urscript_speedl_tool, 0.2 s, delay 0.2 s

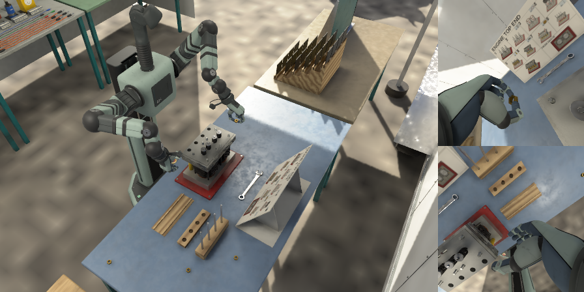R -197 1147 970, 45 49 74, -28 87 -40, 60, tips 12 3 105, 17 75 106, 3 76 105, -11 76 102. L 69 1165 1227, 0 100 0, -92 0 40, 6, tips 15 -26 90, 16 -51 91, 5 -38 52, -9 -36 47. Base. Camera 1428, -1 74 68, 100 1 0

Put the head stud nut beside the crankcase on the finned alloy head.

speedl(in_tool([0.002, 0.000, 0.001, 0.00, 0.00, 0.00]), a=5) # right
rq_move(63) # right
set_thumb([0.000, 0.000, 0.000]) # right
set_index([0.000, 0.000, 0.000]) # right
set_middle([0.000, 0.000, 0.000]) # right
set_ring([0.000, 0.000, 0.000]) # right
speedl(in_tool([-0.001, -0.003, 0.002, 0.00, 0.00, 0.00]), a=5) # left
rq_move(255) # left
set_thumb([0.000, 0.000, 0.000]) # left
set_index([0.000, 0.000, 0.000]) # left
set_middle([0.000, 0.000, 0.000]) # left
set_ring([0.000, 0.000, 0.000]) # left
set_base([-0.021, -0.079, 0.01])
